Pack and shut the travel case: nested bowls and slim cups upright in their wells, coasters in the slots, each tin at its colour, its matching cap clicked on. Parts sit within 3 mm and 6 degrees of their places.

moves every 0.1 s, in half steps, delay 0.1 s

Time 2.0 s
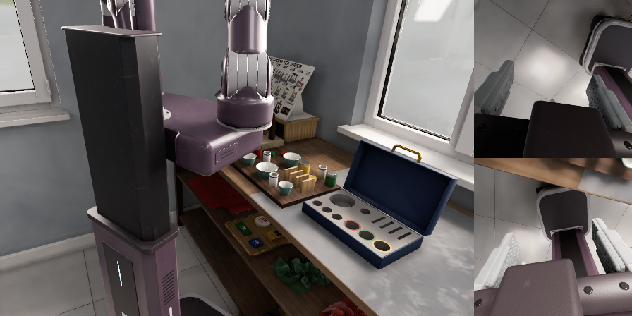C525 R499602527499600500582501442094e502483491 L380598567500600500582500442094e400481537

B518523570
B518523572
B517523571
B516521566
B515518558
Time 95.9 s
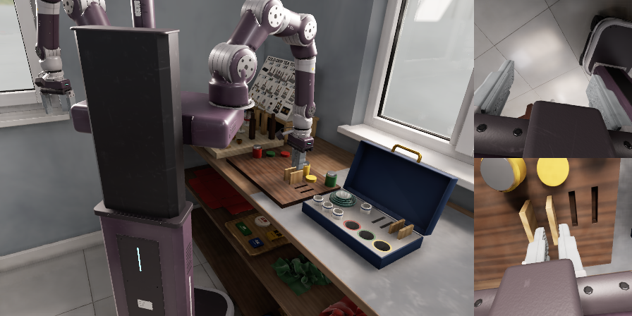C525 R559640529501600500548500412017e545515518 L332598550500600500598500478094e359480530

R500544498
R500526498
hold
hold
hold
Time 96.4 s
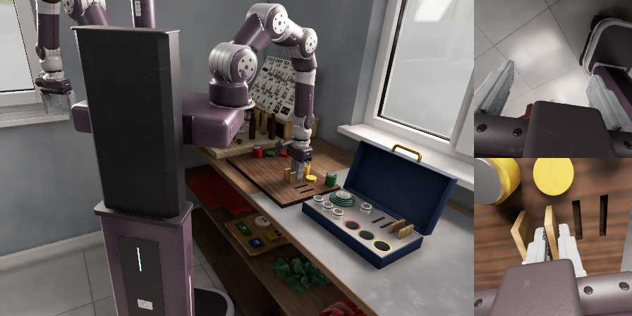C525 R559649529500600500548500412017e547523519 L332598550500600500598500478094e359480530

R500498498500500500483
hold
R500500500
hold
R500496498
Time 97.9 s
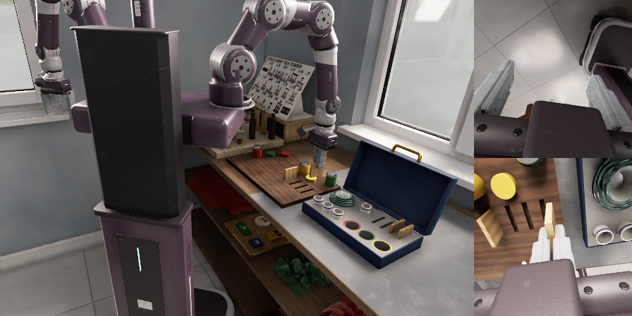C525 R575629509499600501549501413007e554505499 L332598550500600500598500478094e359480530

R568498412498498498500
R568500412
R570500412
R570498412
R568498414
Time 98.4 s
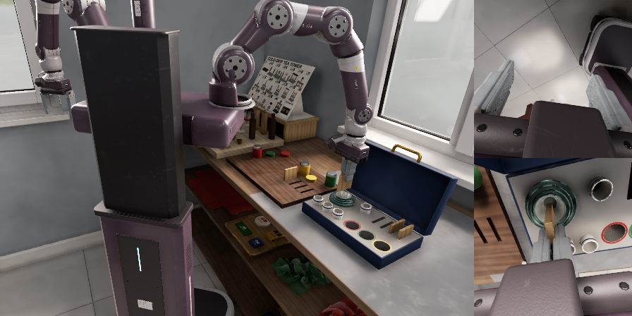C525 R594629486500600501550501413007e562509482 L332598550500600500598500478094e359480530

R568500414
R568506416498498498500
R562512419
R552520433
R541528449
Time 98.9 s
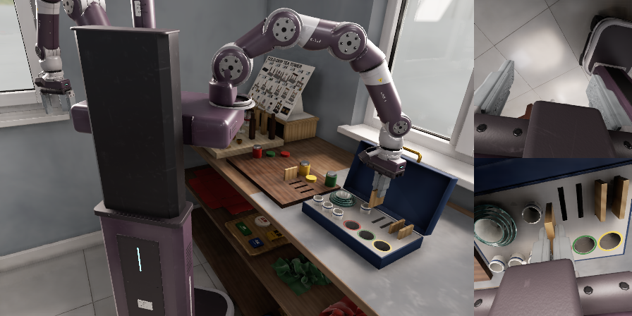C525 R612630464500600501551501414007e568518468 L332598550500600500598500478094e359480530

R525538469
R512542484
R504530494
hold
hold
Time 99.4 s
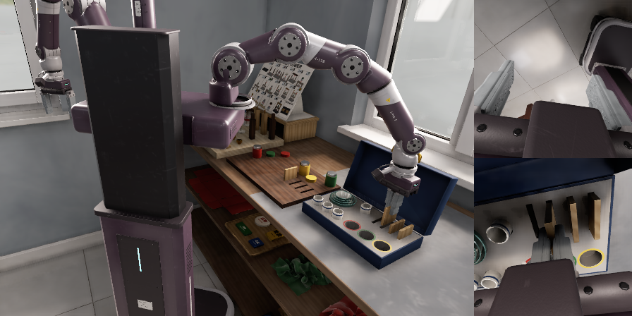C525 R618639456501600501551500414007e570531464 L332598550500600500598500478094e359480530

hold
hold
hold
R498498502
hold
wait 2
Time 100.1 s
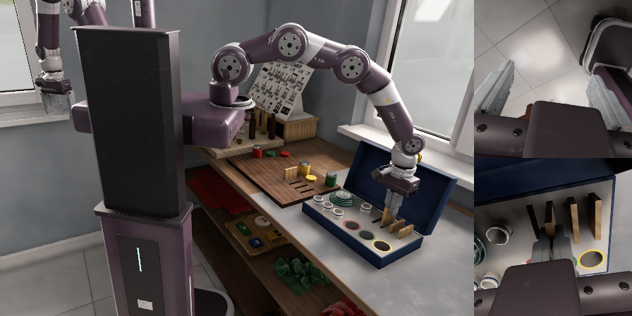C525 R618639457501600500551500414007e570530464 L332598550500600500598500478094e359480530

R498504500
R498508498
R500510498
R500510500
R500510502
R498512500
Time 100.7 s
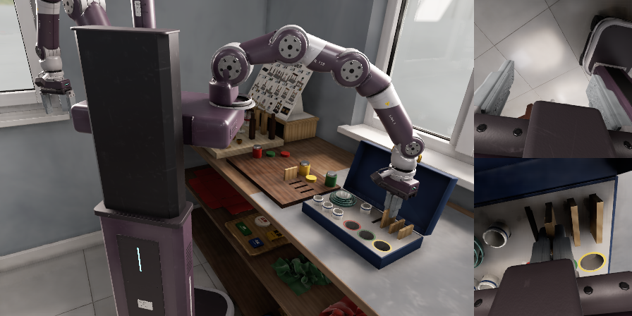C525 R618641456501600501551500414007e570532464 L332598550500600500598500478094e359480530

hold
hold
hold
hold
hold
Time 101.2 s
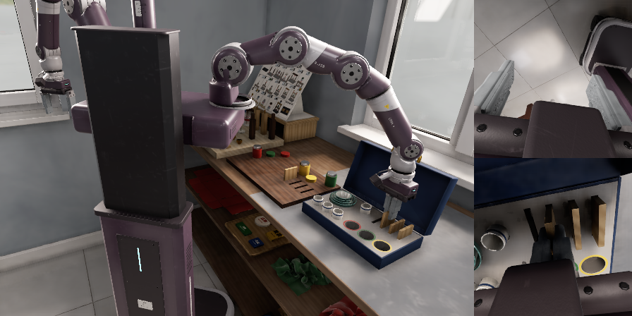C525 R618643456501600501551500414007e570534464 L332598550500600500598500478094e359480530

R500510500
R500522500
R500526500
R500522500
R500512500
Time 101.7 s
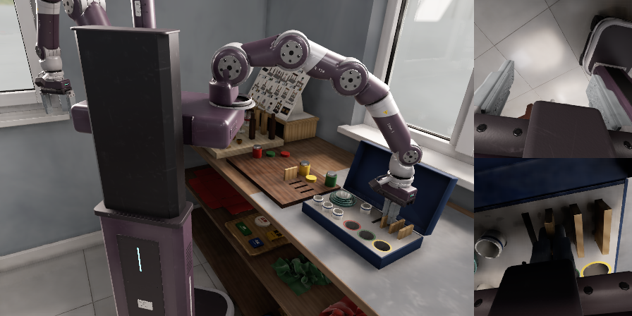C525 R618648456500600501551500414007e571538464 L332598550500600500598500478094e359480530

R500504500500500500510
hold
hold
hold
R498494502
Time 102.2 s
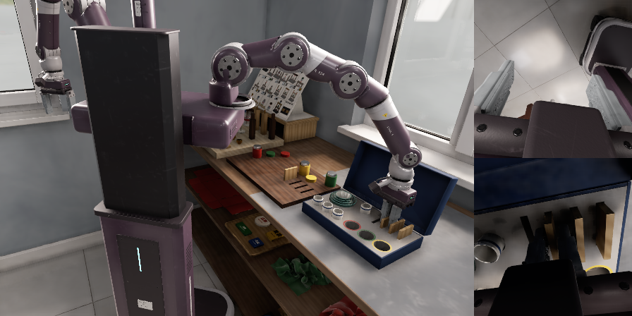C525 R618649456500600501551500414017e571540464 L332598550500600500598500478094e359480530

R498472500
R498448502
R490424510
R477416523
R461432547
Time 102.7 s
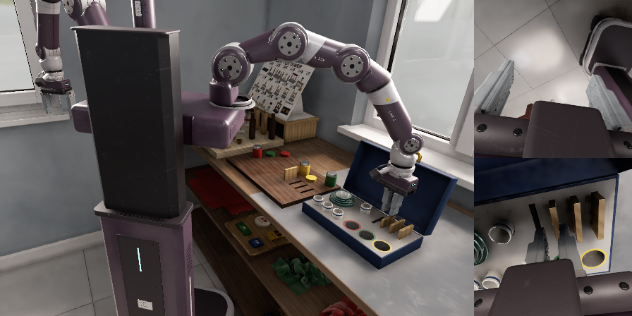C525 R617637458501600500551500414017e570530464 L332598550500600500598500478094e359480530

R444460569
R436482581
R434494585
R432498586
R432500586502502502500
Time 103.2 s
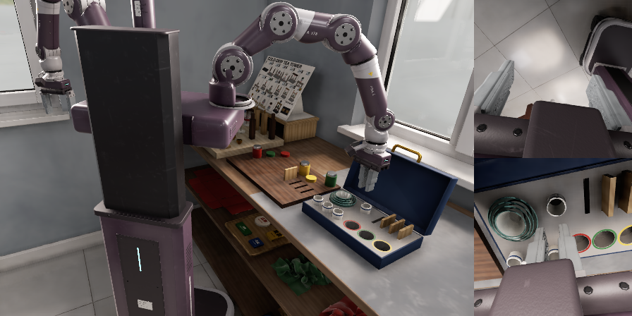C525 R602629477501600500551499414017e565512475 L332598550500600500598500478094e359480530

R432500584
R432500584
R432500584
R432500584
R432500584
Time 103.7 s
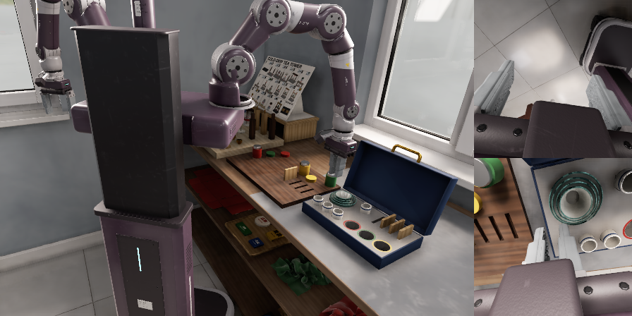C525 R584629500501600500550499413017e558507491 L332598550500600500598500478094e359480530

R432500584
R432500584502502502500
R434500583
R434504581
R436510579
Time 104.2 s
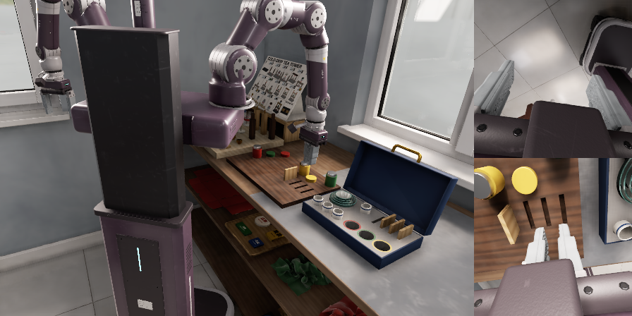C525 R566629522501600500549500413017e549505509 L332598550500600500598500478094e359480530

R446520567
R459526551
R473536533
R486538518
R494526506
